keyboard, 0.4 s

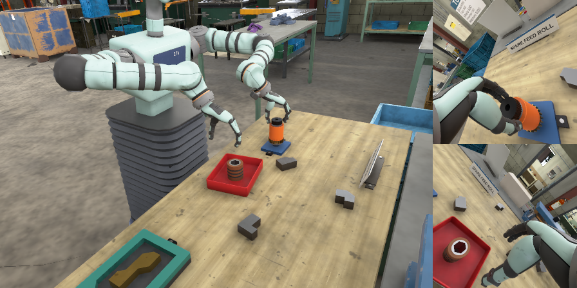R -3 423 790, -1 100 0, 88 1 -48, 74, tips 13 -4 105, 18 83 106, 3 82 106. L 190 478 1019, -1 100 -1, -100 -1 -10, 46, tips 12 -10 105, 17 -69 106, 3 -69 105. Base. Camera 594, -3 48 87, 100 6 0

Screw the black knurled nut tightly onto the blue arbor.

R> x1 L> a1 f1 w1 q24 x8 thumb 0 -6 0 index 0 6 0 middle 0 6 0
